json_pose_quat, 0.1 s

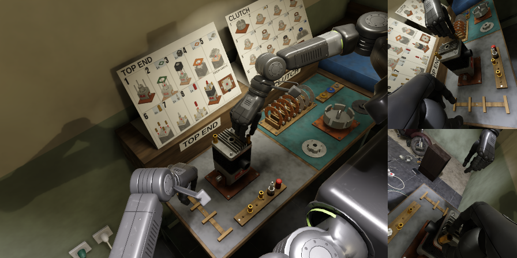R 390 -35 1083, -1 -1 -100, -5 100 -1, 10, tips 15 29 124, 16 65 126, 6 43 74, -10 41 66, -22 40 59. L 339 237 1091, 0 0 -100, -50 87 0, 13, tips 15 -27 124, 15 -67 126, 7 -43 74, -10 -40 66, -21 -39 60. Base. Camera -42 435 1787, 58 -37 -72, -62 -78 -10
{"right": {"position": [0.390, -0.035, 1.083], "rotation": [0.003, 0.025, -1.000, 0.004], "gripper": 0.010, "thumb": [0.015, 0.029, 0.124], "index": [0.016, 0.065, 0.126], "middle": [0.006, 0.043, 0.074], "ring": [-0.010, 0.041, 0.066], "little": [-0.022, 0.040, 0.059]}, "left": {"position": [0.339, 0.237, 1.091], "rotation": [0.002, 0.258, -0.966, 0.000], "gripper": 0.013, "thumb": [0.015, -0.027, 0.124], "index": [0.015, -0.067, 0.126], "middle": [0.007, -0.043, 0.074], "ring": [-0.010, -0.040, 0.066], "little": [-0.021, -0.039, 0.060]}, "base": [0.000, 0.000, 0.000]}

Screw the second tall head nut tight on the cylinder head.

{"right": {"position": [0.389, -0.033, 1.084], "rotation": [0.000, 0.282, -0.959, 0.003], "index": [0.015, 0.064, 0.126]}, "left": {"position": [0.339, 0.237, 1.092], "rotation": [0.002, 0.258, -0.966, 0.001], "thumb": [0.015, -0.028, 0.124], "index": [0.015, -0.066, 0.126], "middle": [0.007, -0.043, 0.075]}}
